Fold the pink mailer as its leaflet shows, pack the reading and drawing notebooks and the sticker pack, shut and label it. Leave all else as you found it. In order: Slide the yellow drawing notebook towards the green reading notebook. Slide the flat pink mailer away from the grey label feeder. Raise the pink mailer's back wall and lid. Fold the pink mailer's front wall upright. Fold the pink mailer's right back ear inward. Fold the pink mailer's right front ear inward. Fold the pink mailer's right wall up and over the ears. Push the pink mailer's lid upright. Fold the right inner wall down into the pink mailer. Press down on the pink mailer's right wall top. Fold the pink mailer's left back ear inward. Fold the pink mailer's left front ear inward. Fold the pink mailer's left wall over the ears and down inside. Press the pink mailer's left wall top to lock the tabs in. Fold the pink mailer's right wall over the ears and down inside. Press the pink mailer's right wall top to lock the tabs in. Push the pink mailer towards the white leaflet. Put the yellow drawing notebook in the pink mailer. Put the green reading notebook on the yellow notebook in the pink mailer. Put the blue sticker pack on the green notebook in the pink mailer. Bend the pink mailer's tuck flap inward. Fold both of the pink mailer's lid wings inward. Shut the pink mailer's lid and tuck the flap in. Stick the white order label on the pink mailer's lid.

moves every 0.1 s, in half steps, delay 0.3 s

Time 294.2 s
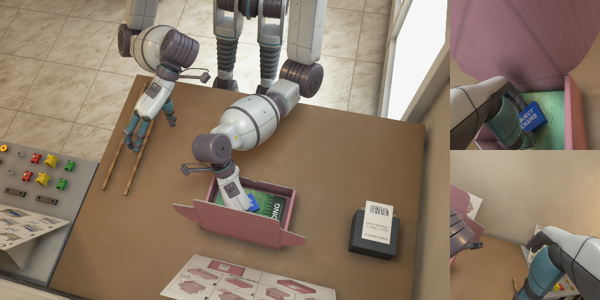C563 R425757392483594469437466430119t521486652i530630653m506631655e393784500 L485806351519598507459501591049t521482653i530412654m506412654e536786454

Le546470458
hold
hold
Le504498496
hold
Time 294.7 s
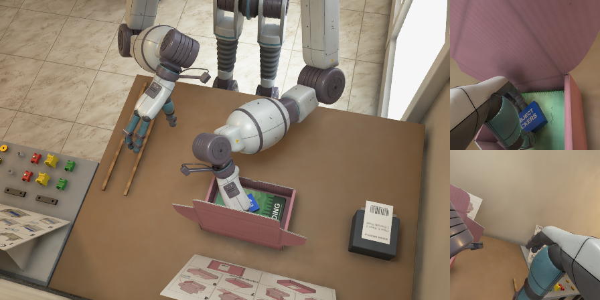C563 R425757392483594469437466430119t521486652i530630653m506631655e393784500 L485806351519598507459501591049t521482653i530412654m506412654e550779443

hold
hold
Lt501484498i500509498m500504499
hold
hold
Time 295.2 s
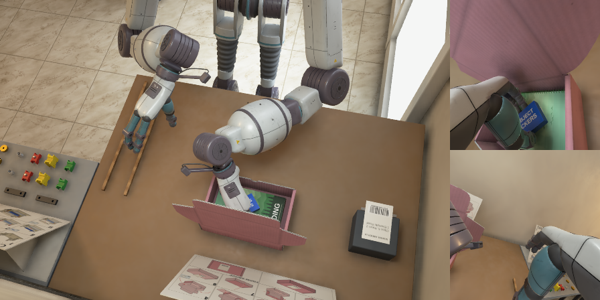C563 R425757392483594469437466430119t521486652i530630653m506631655e393784500 L485806351519598508459501591049t521482653i530412654m506412654e551778441

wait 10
Rt500507502i500494502m500498500 Lt501489499i500506499m500503499
Rt500510502i500490502m500494500 Lt500497500i500502500m500501500
Rt500513501i500488501m500491500 Lt500501500i500499500m500499500
Rt500512500i500489500m500489500
Rt500509499i500491499m500489500 Li500499500m500499500
Rt500509500i500491500m500489500 Lt501500500i500498500m500499500
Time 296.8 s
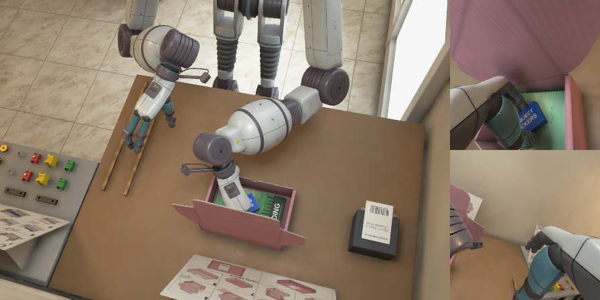C563 R425757392483594469437466430114t521492653i530624655m506628655e393784500 L485806351519598508459501591050t521482653i530411654m506412654e551778441

Rt500509500i500490500m500489500 Lt500503500i500495500m500496500
Rt500511500i500489500m500489500 Lt500506500i500488500m500491500
Rt500511500i500489500m500489500 L501502499t500509500i501482500m500487500
Rt500510500i500489500m500489500 Lt500509500i501478500m500486500
Rt500509500i500489500m500489500 Lt500506500i501481500m500490500
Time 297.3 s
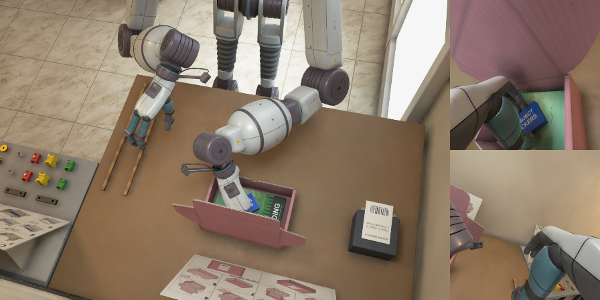C563 R425757392483594469437466430081t521508653i529607655m506611655e393784500 L485806351519598508459501591055t522485653i529410654m506409655e551778441

Rt500509500i500489500m500489500 Lt500501500i500487499
Rt500509500i500495500m500489500
Rt500502500i500496500m500495500 Lt500498500i500499500
Rt500503500m500496500 Lt500498500i500502501
Ri500497499 Li500504501
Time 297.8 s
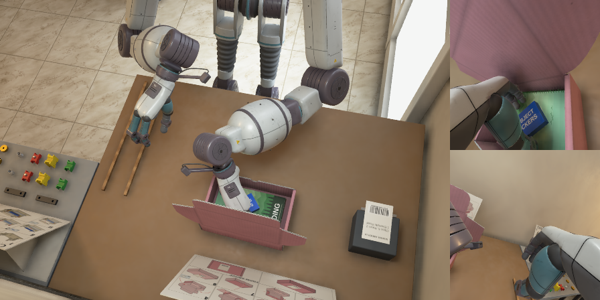C563 R425757392483594469437466430048t521523653i529590655m506594655e393784500 L485806351519598508459501591086t521495653i530384654m506393655e551778441

Rt501508499i500494499m500496499 Li500506501
Rt500502500i501500500m500499500 Li500507500
Li500507500
Li500506500
Li500505501
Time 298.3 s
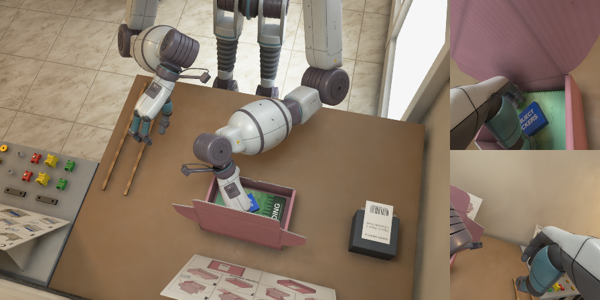C563 R425757392483594469437466430032t522531653i529583654m506585654e393784500 L485806351519598508459501591083t521492653i530385654m506392655e551778441

hold
L501494501i501504501
L501464504i501504500
L501432507i500501500
L502414509i500498500
R506498495500498500500 L512416510500500500500e509482478
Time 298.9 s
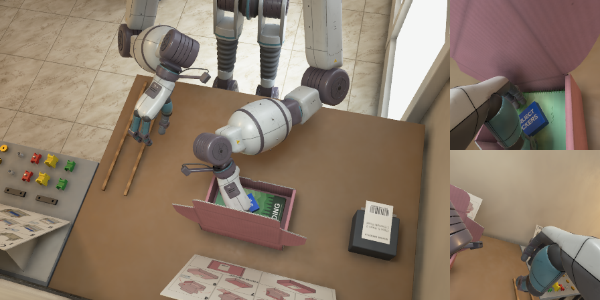C563 R425757392483594469437466430035t522530653i530586655m506586655e393785500 L485806351519598508459501591079t521492653i530393655m506392655e551778441

R532482470501492501500 L538424514498506507500e539488492
R559466446500486503500 L566434519498512515500e570496514
R575460434500484503500 L591448520499516523500e597504538
R578460434500484503500 L605458520497518527500e612504552
R571460435501484501500 L609464522497520527500
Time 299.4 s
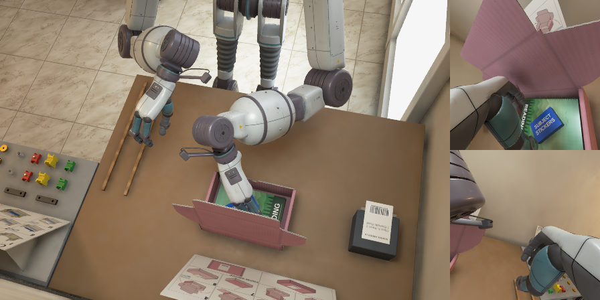C563 R427755389484594469439466428035t521530653i530586655m506586655e395784496 L488786354517598506461501592079t521492653i530392655m506392655e555775437

R569462437501482501500 L605462518496522528500
R568458435500482503500e537466428 L588458498494522529500
R571460435500484503500e534462431 L569460475496522531500
R570462434500484503500 L545462451496522531500
R570462434499484501500 L524462432496522531500
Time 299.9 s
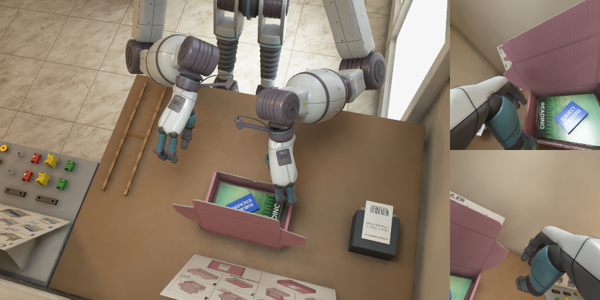C563 R447745372486594468452465420035t521530653i530586655m506586655e406777475 L513773359495600502478497597079t521492653i530392655m506392655e583775452

R570464434500482500500 L514464420496522531500
R570462434500482503500e539456442 L508464414494522532500
R570460434500482503500e527448440 L504464412494522532500
R563464442499484501500e503438441 L503464411494522532500
R536478465e490456463 L501464409493524531500
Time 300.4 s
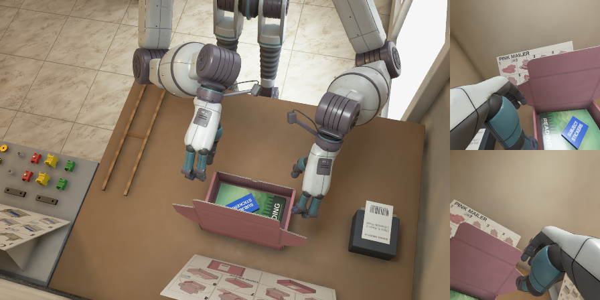C563 R466734355488594467465465413035t521530653i530586655m506586655e417767457 L523763346468595502500498600079t521492653i530392655m506392655e592772454

R509494489e491484490 L499468419493520528500
L497484452495512518500
R497500503 L496494484
hold
L501500501500498500500
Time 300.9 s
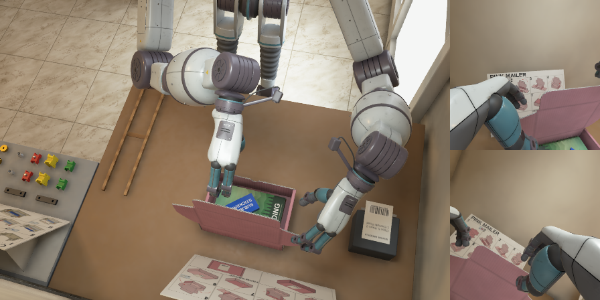C563 R479727343490593466475464410035t521530653i530586655m506586655e420755445 L524752323444582508521505598079t521492653i530392655m506392655e586766440

hold
L499502499
L497502497
L499504499
hold
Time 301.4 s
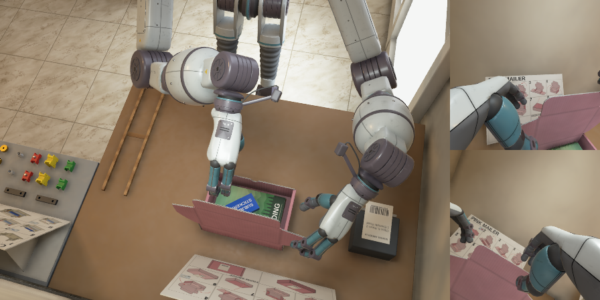C563 R479727343490593465475464410035t521530653i530586655m506586655e420755446 L524752322441581508522507597079t521492653i530392655m506392655e585766439

hold
hold
R501522472 Lt500498500m500502500
R504544448 Lt500494500i499504500m500506500
R502556452 Lt500491500i499507500m500509500
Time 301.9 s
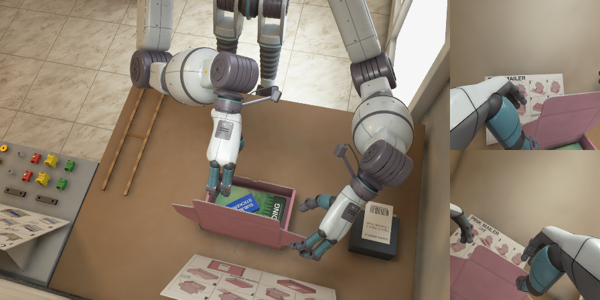C563 R479727343490593465475464410035t521530653i530586655m506586655e420755446 L523752321441581508522507597079t521492653i530392655m506392655e585766439

R497552470 Lt500489500i500510500m500511500
R495550480 Lt500489500i500510500m500511500
R495544486 Lt500490500i500510500m500511500
R498526491 Lt500491500i500511500m500505500
Lt500498500i500506500m500505500
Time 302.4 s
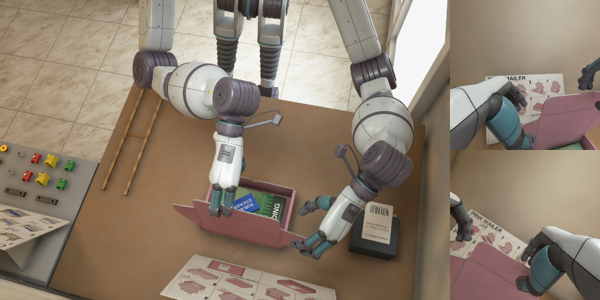C563 R479739334490593466475464410035t521530653i530586655m506586655e421756447 L523752321441581508522507597060t521482653i530400655m506403655e585766439

Lt500498500i500505500
Lt500500499i500503500m500501500
Lt500493499i500507499m500502499
Lt500498500i500500499m500501500
L499498501
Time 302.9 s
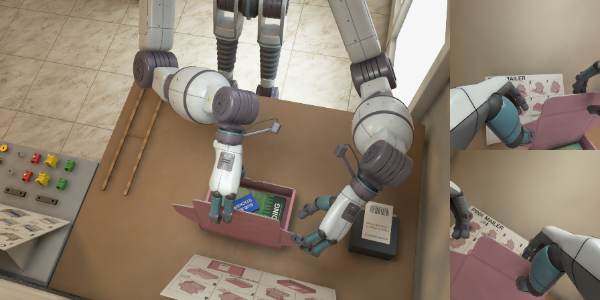C563 R479743332490593465475464410035t521530653i530586655m506586655e421759448 L523752321441581508522507597041t521474653i530412655m506412655e585766439

L499496501
hold
hold
hold
Rt500504500i499497500m500496500
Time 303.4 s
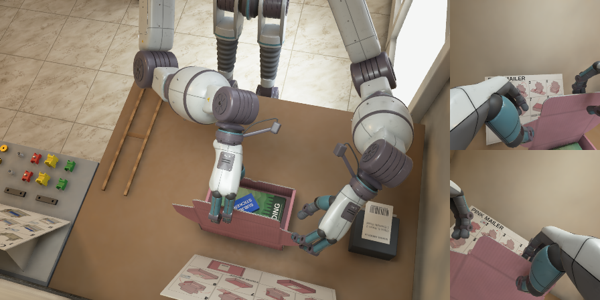C563 R479743332490593465475464410035t521530653i530586655m506586655e421759448 L523752322441581508522507597038t521471653i530413654m506413655e585766439

Rt500505500i499495500m500495500
Rt500505500m500495500
R501498501t500505500i500495500m500495500
Rt500505500i500495500m500495500
R500500500i500495500m500495500
Rt500505500i500495500m500494500e492496497
Rt500505500i500495500m500494500
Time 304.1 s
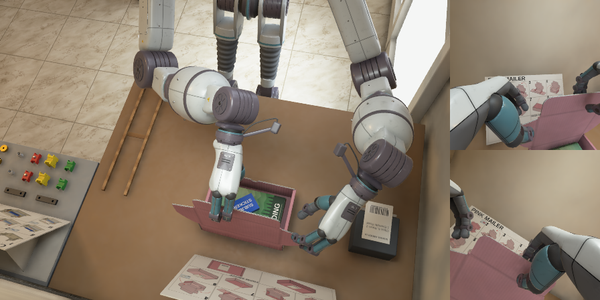C563 R479743332490593465475464410024t522536653i529580655m506580655e421759448 L523752322441581508522507597038t521471653i530413654m506413655e585766439

Rt500505500i500495500m500494500 L500500500
Rt500505500i500495500m500494500
Rt499505500i500495500m500494500
Rt499505500i500494500m500495500
Rt500501500m500499499
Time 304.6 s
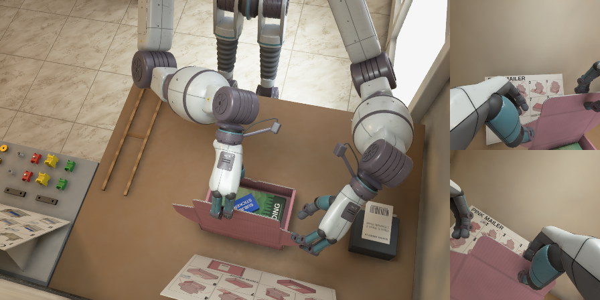C563 R479743332490593465475464410009t522543653i529573655m506571655e420758448 L523752321441581508522507597038t521471653i530413654m506413655e585766439

Rt501510496i500495497m500496497
Rt502519493i500490495m500493496
Rt503526489i500486493m500491495
hold
Ri499485494m501490496
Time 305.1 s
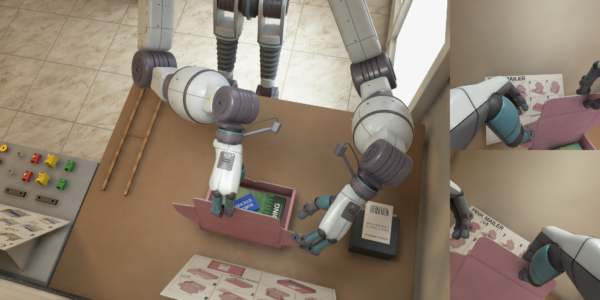C563 R479743332490593465475464410001t522546654i529567655m506567655e420758448 L523752322441581508522507597038t521471653i530413654m506413655e585766439

hold
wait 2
R509502524493500501500
R516504545484500504500
R515510543473500509500
R511512530466500510500
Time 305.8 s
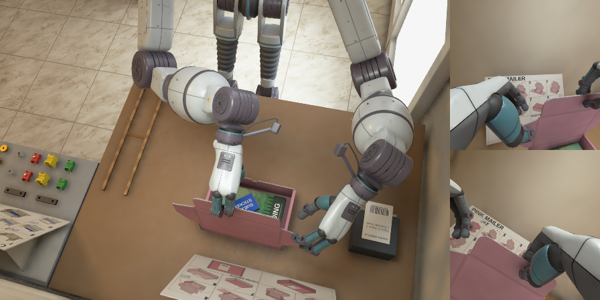C563 R479743332490593465475464410000t522548653i530566654m506567655e420758448 L523752321441581508522507597038t521471653i530413654m506413655e585766439

R507516523463500510500
R506520522461500511500e468530545
R506524522463500512500e468528542
R506530519463500512500e474528543
R505534514461500511500e478528541
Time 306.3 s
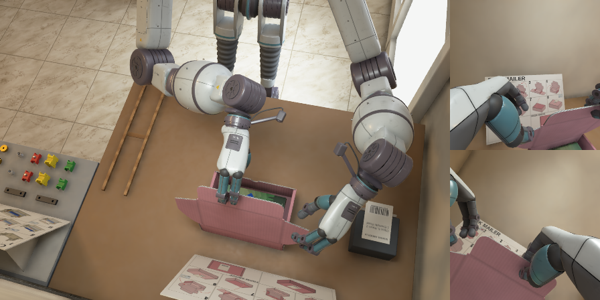C563 R481744340485581444478442422000t521549653i530566654m506567655e415767458 L523752322441581508522507597038t521471653i530413654m506413655e585766439

R504538513461500511500e478522539
R504542510463500512500
R503546506463500512500
R503550503464500511500
R501552501464500511500e491506511
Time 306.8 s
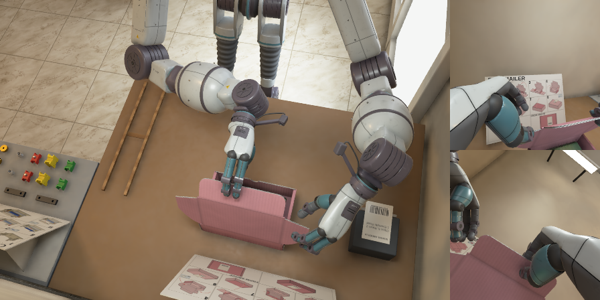C563 R483747345478554419485416448000t521550652i530568655m506568655e408774469 L523752322441581508522507597038t521471653i530413654m506413655e585766439

R500552500461500511500e494498500
R499554496461500511500
R499558490464500511500
R498558486468500510500
R498544489481500506500
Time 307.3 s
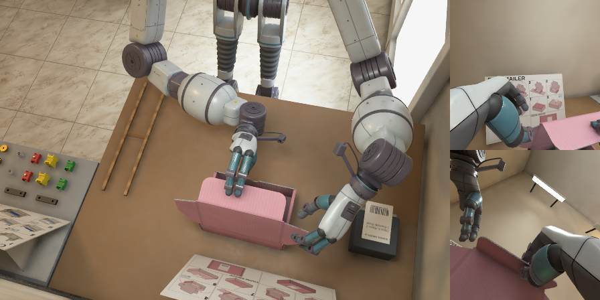C563 R483755347474521406494402480000t521550652i530568654m506568655e406776473 L523752322441581508522507597038t521471653i530413654m506413655e585766439

hold
R499520493
hold
R499514493t502518494i500487495m501490496
R499496496520500495500t501506498i500495498m500497498
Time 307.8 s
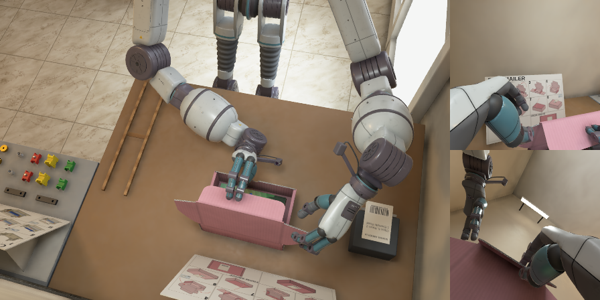C563 R483762346473494404502400506000t522549652i530569655m506570656e409774470 L523752322441581507522507597038t521471653i530413654m506413655e585766439

R497476497534500490500t500499500i500501500m500501500
R497462500540500488500
R496458501539500489500t500499500i500501500m500501500e487504515
R496462498537498488500t500499500m500501500e493500507
R496468493536498489500t500497500i500502500m500503500e503500500
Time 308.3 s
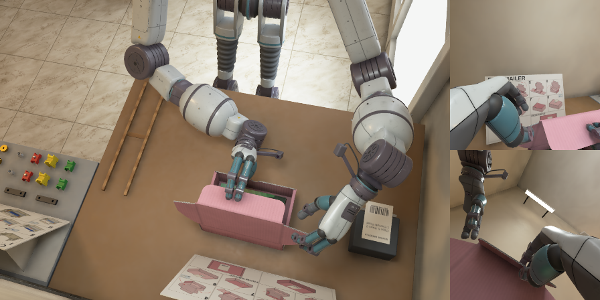C563 R483759346473509404498400491002t522548653i530570655m506571656e408776472 L523752322441581508522507597038t521471653i530413654m506413655e585766439

R498470491536500489500t500493500i500506499m500508499e512500495
R499468499535500487500t500489500i500511499m500509499e513498491
R503462521526498487500t500487500i500512499m500509499e506500497
R506460546519494488500t500487500i500510500m500509499
R499460552518494484500
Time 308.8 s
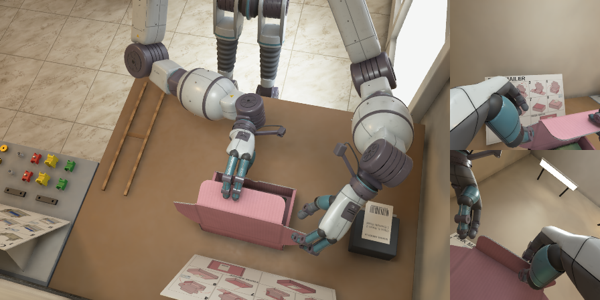C563 R482751345476543413488410459012t522543653i530575655m506577655e407776473 L523752322441581508522507597038t521471653i530413654m506413655e585766439

R488460546519494480500
R470470530521492475500e478498509
R457480512522490474500e466492504
R448484502525490474500e464488503
R446488500525492474500e466488501
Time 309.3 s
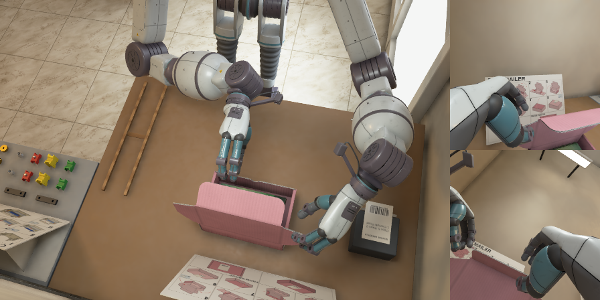C563 R482741357489562422478422441038t522529653i530587654m506587654e407778475 L523751322441581507522507597038t521471653i530413654m506413655e585766439

R448490499525492474500e463486501
R448494496525490474500e463486501
R447498489524490473500e462484503
R444506483524490473500
R445518475525490474500
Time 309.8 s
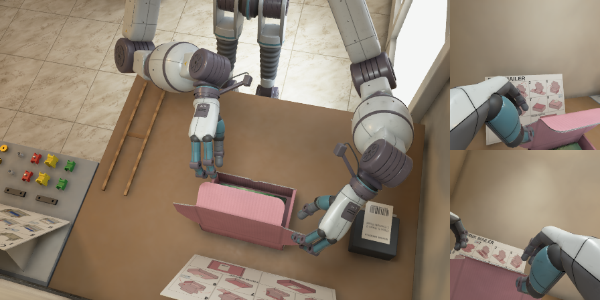C563 R469739358512578438468444423038t522529653i530587654m506588654e398775476 L523752322441581508522507597038t521471653i530413654m506413655e585766439

R443526468525490474500
R444532459524490473500
R441538456524492473500
R443540455525492474500
R447538459522490477500
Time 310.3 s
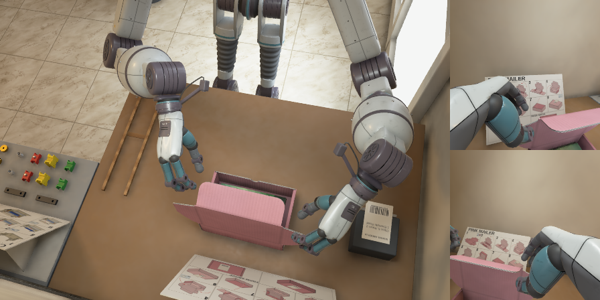C563 R456742352537584460466472410038t522529653i530587654m506588654e388770476 L523752322441581507522507597038t521471653i530413654m506413655e585766439

R467522473513494485500
R486510491
hold
hold
hold
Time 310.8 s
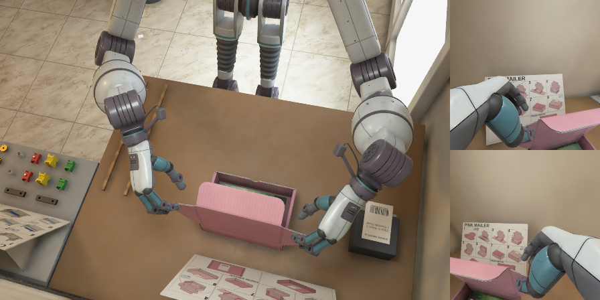C563 R444751343555581478470495405038t522529653i530587654m506588654e383766474 L523752321441581508522507597038t521471653i530413654m506413655e585766439

hold
hold
R501504499
hold
hold
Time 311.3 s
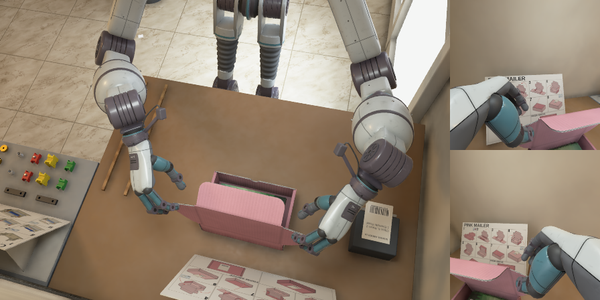C563 R444751343554581478469494405038t522529653i530587654m506588654e383766474 L523752322441581508522507597038t521471653i530413654m506413655e585766439

hold
R499528493 L500528494
R501556489e504512513 L500556492
R502568490501500499500 L497568494
R500554494 L497556497
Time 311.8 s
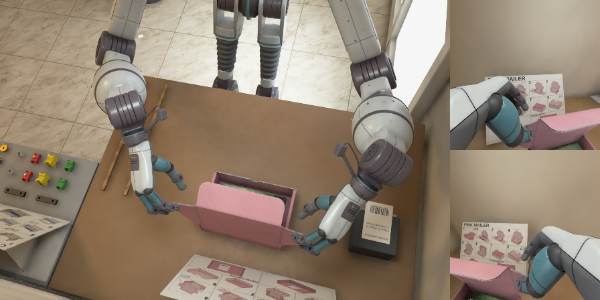C563 R444751343554581477469494405038t522529653i530587654m506588654e383766474 L523752321441581507522507597038t521471653i530413654m506413655e585766439

R501550499 L497550500
R503550500 L497550503500498500500
R503532500 L499534501
hold
R500502500
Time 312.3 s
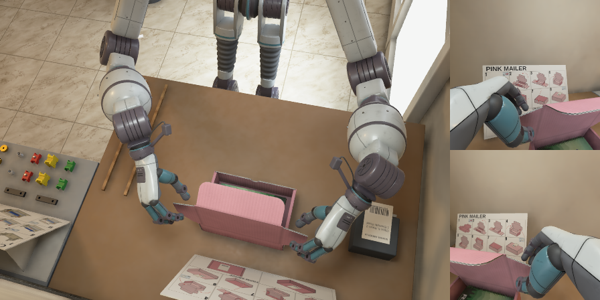C563 R445767341555581478469495405038t522529653i530587654m506588654e385770478 L523768320441581508522507597038t521471653i530413654m506413655e583770443

hold
hold
hold
R500498500
R500498500
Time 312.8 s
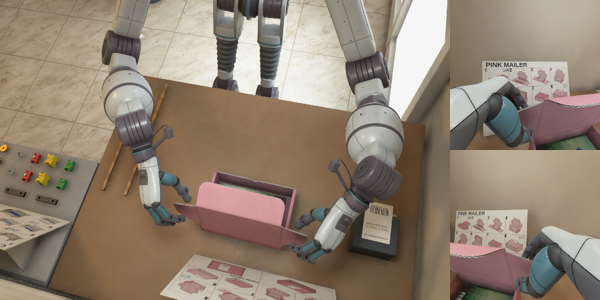C563 R445770341555581478469495405038t522529653i530587654m506588654e386771479 L523770320441581507521507597038t521471653i530413654m506413655e583771445

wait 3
Rt500502500i500498500m500497500 Lt500497500i500502500m500504500
Rt500504500i500496500m500496500 Lt500496500i500504500m500505500
Rm500496500 Lt500496500m500505500
Ri500496500m500496500 Lt500496500i500504500m500505500
Rt500503500i500496500m500496500 Lt500496500i500503500m500505500
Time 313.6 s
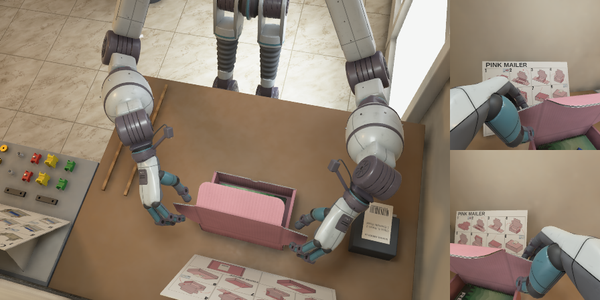C563 R445769341555581478469495405036t522529653i530586654m506586654e386771479 L523770320441581507521507597035t522470653i530414654m506415655e583771445

Ri500496500m500496500 Li500504500m500505500
Ri500496500m500496500 Lt500497500i500504500m500505500
Rt500503500i500496500m500496500 Lt500496500i500504500m500505500
Ri500496500m500496500 Li500504500m500505500
Rt500503500i500496500m500496500 Lt500496500i500504500m500506500
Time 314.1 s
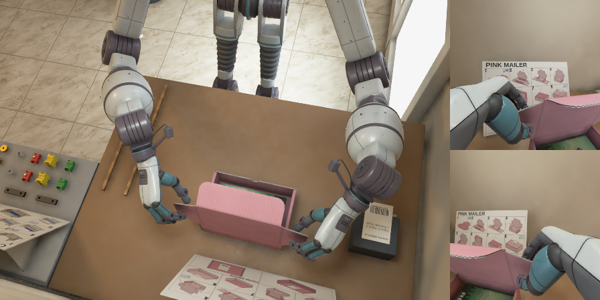C563 R445769341555581478469495405025t522534653i530579654m506580654e386771479 L523770320441581507521507597022t522464653i530420654m506423655e583771445

Rt499503500i500496500m500496500 Lt499496500i500504500m500506499
Rt499503500i500496500m500496500 Lt499496500i500504500m500506499
Rt500503500i500496500m500496500 Lt500496500i500504500m500501500
Rt500503500i500496500m500496500 Lt500496500i500504500m500499500
Rt500503500i500496500m500495500 Lt500496500i500504500
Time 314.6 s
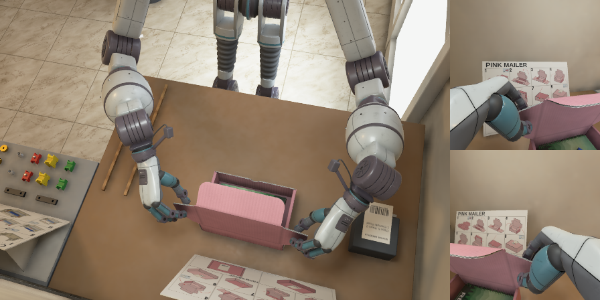C563 R445769341555581478469495405015t522538653i530573654m506574654e386771479 L523770320441581507521507597010t521459653i530426654m506431655e583771445

Rt500503500i500495500m500495500 Lt500496500i500504500
Rt500503500i500495500m500495500 Lt500496500i500504500
Rt500503501m500501500 Lt500498500i500505500
Rt500504501i500499500 Lt501492497i500505498m500503499
Rt500504500 Lt502482493i500510495m500506497
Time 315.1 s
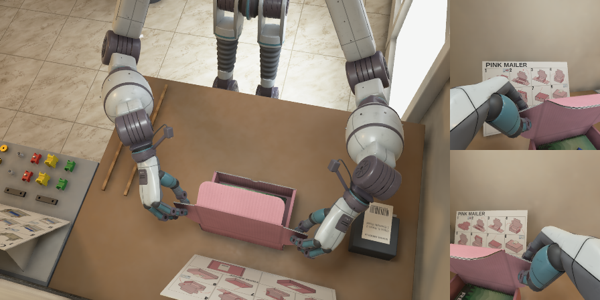C563 R445769341555581478469495405005t522542653i530567655m506567655e386771479 L523770320441581507521507597002t521453653i530432655m506431654e583771445

Rt500504499i500497499m500498500 Lt503475489i499514493m501508496
Rt501513495i499489496m500494498
Rt502521492i499483493m501491496 Lt503477491i499515494m501508497
Rt502524490i499481492m501492496
Rm501492496
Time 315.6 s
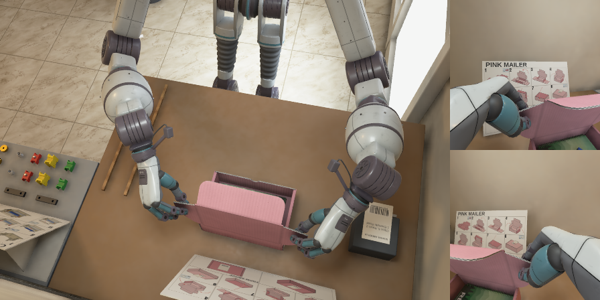C563 R445769341555581478469495405000t522546653i530566655m506568655e386771479 L522771320441581507521507597000t522450652i529433654m506432654e583771445

hold
hold
R501498501
hold
R501498501
R501498501 L501498501
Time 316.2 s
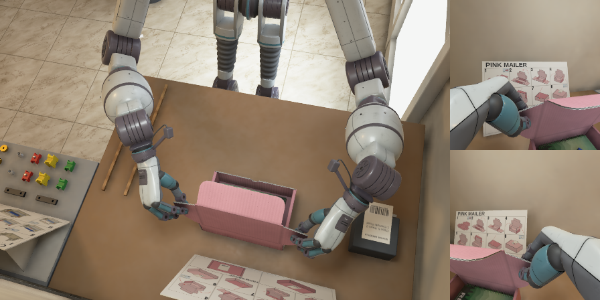C563 R445769341555581478469495405000t522547653i530564655m506566654e386771479 L522771320441581507521507597000t521451652i529434654m507432654e583771445

hold
R501498501
hold
R500498503500502500500 L501500501500498500500
R504500507503516497500 L501500507506484500500
R506500513507530496500 L502500514508470500500
R509498516509536495500 L502500520511464501500
R509498516510536496500 L500498521511464501500
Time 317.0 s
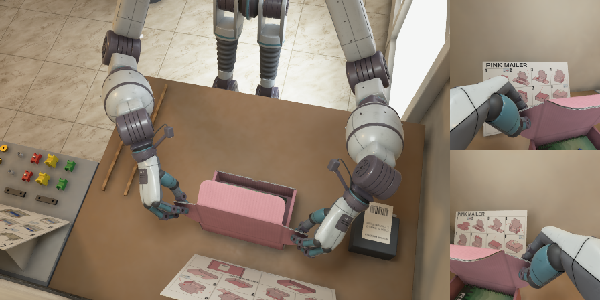C563 R445769342555581477467495406000t522547653i530564655m506566654e386771480 L523770321441581507520506598000t522451652i529434654m507432654e583771445

R511500515509538495500e545518499 L498500521511462501500e473526527
R512500513509538492500e527508494 L495500518513462502500
R515502513509538492500t504524491e515500489 L491502519511462503500
R516500512509538492500e508494485 L489502521511462503500m500510495
R519500512506536492500e511494482 L486502521513464505500
